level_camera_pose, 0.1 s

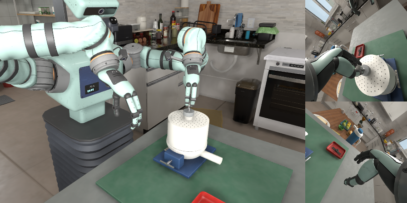R -63 239 456, 0 100 0, 64 0 -77, 60, tips 12 3 104, 21 75 105, 6 76 105. L 114 276 635, 1 100 0, 0 0 100, 10, tips 12 -26 104, 20 -47 106, 6 -50 105. Base. Camera 491, 0 40 92, 100 0 0
R484560364500600500564500423060t500500500i500500500m500500500 L528569409501600500500500600010t500500500i500500500m500500500 B500500500

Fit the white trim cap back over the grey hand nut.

R485560364500600500564500423060t499500500 L529569409501600500500500600000t502487496i498508497m500506498
